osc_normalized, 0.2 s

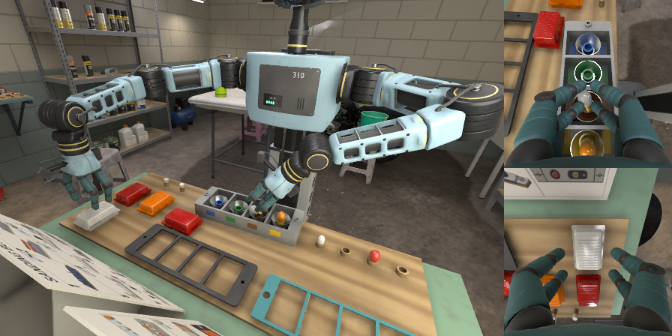R 585 -366 84, 0 0 -100, 1 -100 0, 63, tips 19 -40 131, 19 40 131, -19 40 131, -19 -40 131. L 382 27 79, 4 -62 -79, -100 -6 0, 4, tips 19 10 131, 19 -10 131, -19 -13 131, -19 13 131. Base. Camera 878 236 464, -81 -37 -47, -43 90 4

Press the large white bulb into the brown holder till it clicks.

[0.000, 0.000, 0.000, 0.000, 0.000, 0.000, -0.14, 0.000, 0.000, 0.000, 0.000, 0.000, 0.000, 0.000, 0.000, 0.000, 0.000, 0.000, 0.000, -0.001, 0.001, -0.009, 0.000, 0.000, 0.000, 1.00, 0.000, -0.009, -0.003, 0.000, 0.014, -0.003, 0.000, 0.000, 0.000, 0.000, -0.006, -0.003, 0.000, 0.000, 0.000]
